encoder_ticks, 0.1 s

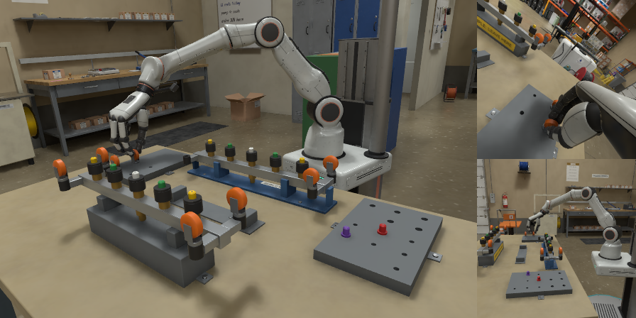R joints 32 31 79 26 54 -82, 721 -275 70, 7 1 -100, 97 23 7, 13, tips 21 48 177, 34 82 178, 9 83 178, -14 57 93, -30 55 84. Torso joints 403. Base. Camera 1085 815 402, -56 -76 -33, -79 61 -5
2417,2400,2950,2343,2661,1112,13,21,48,177,34,82,178,9,83,178,-14,57,93,-30,55,84,403,0,0,2048

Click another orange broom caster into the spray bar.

2417,2398,2946,2339,2667,1115,0,22,57,175,33,80,177,9,80,176,-14,57,89,-30,56,81,404,0,0,2048
